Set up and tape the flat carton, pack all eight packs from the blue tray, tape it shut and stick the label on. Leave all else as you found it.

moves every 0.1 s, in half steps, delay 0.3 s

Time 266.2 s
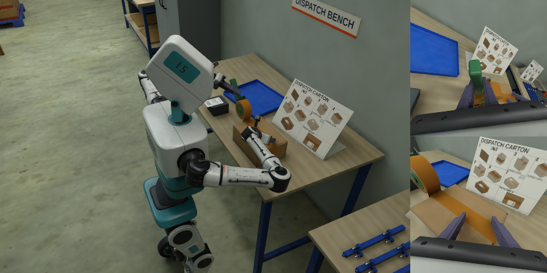C540 R570774573545562564582500442076e560730458 L538748642583555491535437431022e408716639

L484492539489502494500
L480490550491498495500
L481490546493498495500
L483488543493498495500
L489492530
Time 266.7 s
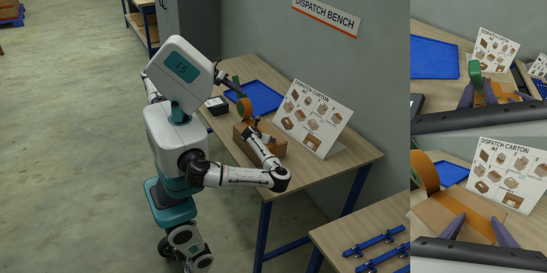C540 R570774573545562564582500443076e560730458 L538742641580559495536445425022e411716640

L496498513
hold
hold
hold
hold
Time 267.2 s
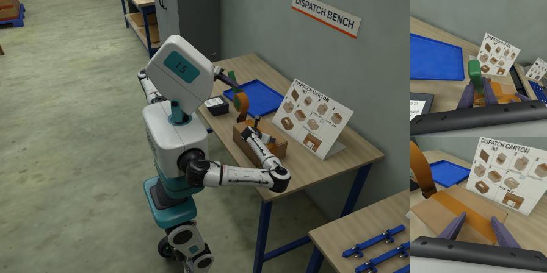C540 R570774573545562564582500443076e560730458 L534740650582557494536442427022e407716638

hold
L504500499
L504500501496502499500
hold
L502500502498500500500
hold
R499518494 L499486506495500497500
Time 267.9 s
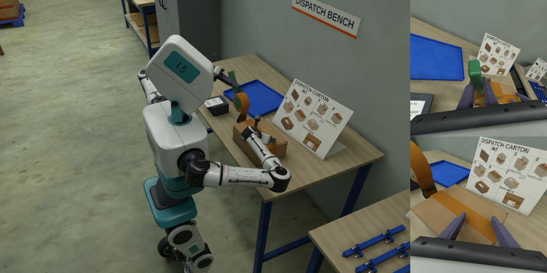C540 R570774573545562564582500443076e560730458 L535741650582557493535441427022e407716639

R499490494 L488454526489500494500
R494458489e506462497 L483424535485500492500
R480426473496502503500e506444489 L490406514487500492500
R475422443495504505500 L500400488491500493500
R490430412491508509500 L511398468493500493500
